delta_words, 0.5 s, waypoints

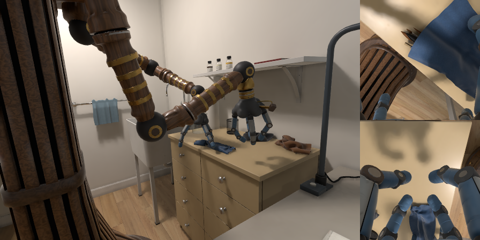R 296 239 758, 15 99 9, -96 12 27, 48, tips 0 -34 178, 34 0 179, 0 34 178, -34 0 179. L 75 321 1007, -8 100 -4, 86 9 50, 195, tips 0 110 179, 146 0 158, 0 -109 179, -144 0 159. Base. Camera 494, -1 18 98, 100 7 0

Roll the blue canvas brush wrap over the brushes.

R right 0 tipaway 0 open 1t500500500i500500500m500501501r500500500 L right 11 up 1 away 6 tipaway 0t500500500i500500500m500500500r498500499 B500500500
